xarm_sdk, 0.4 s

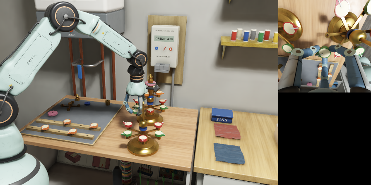R 367 -378 139, 1 1 -100, -93 37 0, 30, tips 0 -23 146, 19 11 146, -20 12 147. Base. Camera -695 -660 676, 90 23 -38, 25 -97 0
arm.set_servo_cartesian([367.2, -378.0, 138.9, -179.9, 0.5, -111.9])
arm.set_gripper_position(178)
arm.move_thumb(0.0, -23.3, 146.3)
arm.move_index(19.3, 11.2, 145.8)
arm.move_middle(-19.8, 11.5, 146.7)
base.move(0.0, 0.0, 0.0)

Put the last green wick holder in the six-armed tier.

arm.set_servo_cartesian([361.2, -412.2, 142.3, -180.0, -0.1, -116.7])
arm.set_gripper_position(87)
arm.move_thumb(0.0, -13.3, 142.3)
arm.move_index(10.4, 5.1, 141.8)
arm.move_middle(-8.8, 2.5, 140.7)
base.move(-0.1, 0.0, 0.0)
